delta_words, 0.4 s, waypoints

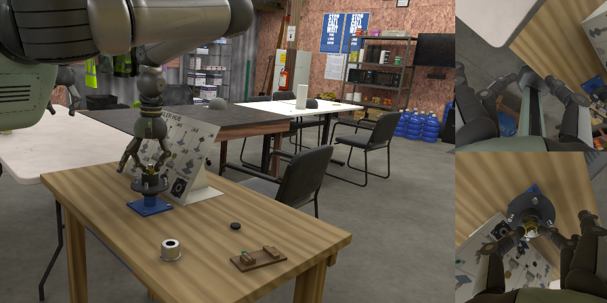R -201 330 975, 0 100 -1, -98 0 -21, 19, tips 0 -19 144, 23 82 143, 0 17 146, -23 80 144. L -539 224 1183, -1 100 -1, 99 0 -11, 47, tips 0 33 145, 23 -102 129, 0 -32 147, -23 -102 129. Base. Camera 459, 2 27 96, 100 -6 0

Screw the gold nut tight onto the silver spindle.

R up 1 away 1 cw 48 close 15t500513494i500495502m500478491r500497501 L right 0 open 1t500500500i500500500m500500500r500500500 B500500500
